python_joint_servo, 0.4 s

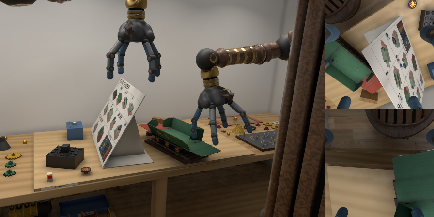R joints 24 66 -109 117 73 -95 52, 397 -16 131, -20 -20 -96, 67 68 -28, 195, tips 0 -107 179, 107 0 179, 0 107 179, -107 0 179. L joints 72 81 -88 134 84 -98 -12, 492 306 348, 0 0 -100, -27 96 0, 174, tips 0 97 179, 97 0 179, 0 -97 179, -97 0 179. Torso joints 493. Base. Camera -449 611 479, 88 -39 -25, -40 -92 5
right.servo_j([0.428, 1.156, -1.897, 2.035, 1.273, -1.663, 0.906])
right.gripper.move(0.195)
right.move_thumb(0.000, -0.107, 0.179)
right.move_index(0.107, 0.000, 0.179)
right.move_middle(0.000, 0.107, 0.179)
right.move_ring(-0.107, 0.000, 0.179)
left.servo_j([1.249, 1.412, -1.538, 2.346, 1.474, -1.702, -0.212])
left.gripper.move(0.174)
left.move_thumb(0.000, 0.097, 0.179)
left.move_index(0.097, 0.000, 0.179)
left.move_middle(0.000, -0.097, 0.179)
left.move_ring(-0.097, 0.000, 0.179)
torso.move(0.493)
base.move(0.000, 0.000, 0.000)

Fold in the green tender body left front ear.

right.servo_j([0.463, 1.184, -1.899, 1.986, 1.281, -1.638, 0.819])
right.move_thumb(0.000, -0.108, 0.178)
left.gripper.move(0.175)
left.move_ring(-0.098, 0.000, 0.179)
